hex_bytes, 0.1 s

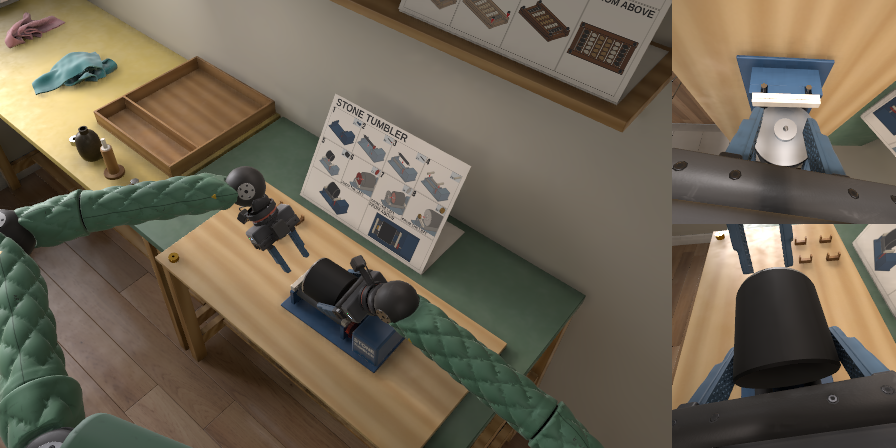R -1 1141 837, -55 60 58, 63 -16 76, 96. L -100 1126 913, 49 81 -34, 72 -15 68, 46. Base. Camera 1248, 0 74 67, 100 0 0

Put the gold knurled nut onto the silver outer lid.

80080080080080080035789578A78087C85893A519800800800
